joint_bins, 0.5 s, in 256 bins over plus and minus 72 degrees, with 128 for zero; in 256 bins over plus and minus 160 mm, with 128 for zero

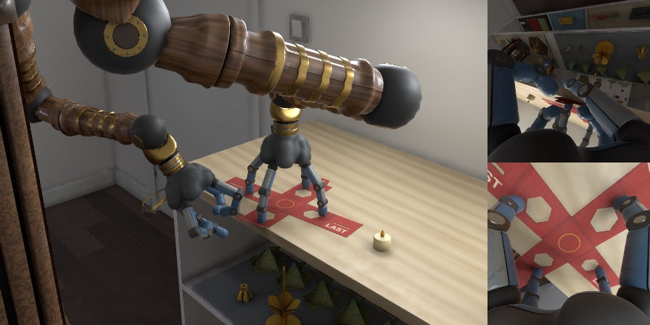R joints 25 72 -106 97 69 -77 151, 610 -2 17, 0 0 -100, 27 -96 0, 191, tips 0 -106 179, 105 0 179, 0 105 179, -105 0 180. L joints 72 47 -136 134 16 -64 27, 407 -9 7, 34 -46 -82, -48 67 -57, 14, tips 0 0 178, 34 0 132, 0 -34 132, -34 0 132. Torso joints 433. Base. Camera -297 -961 725, 57 71 -42, 77 -64 -2

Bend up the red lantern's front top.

128 128 128 128 128 128 128 251 128 128 128 128 127 127 128 129 128 128 128 127 128 128 127 129 127 127 129 20 128 128 128 128 128 128 128 128 128 128 128 128 128 128 128 128
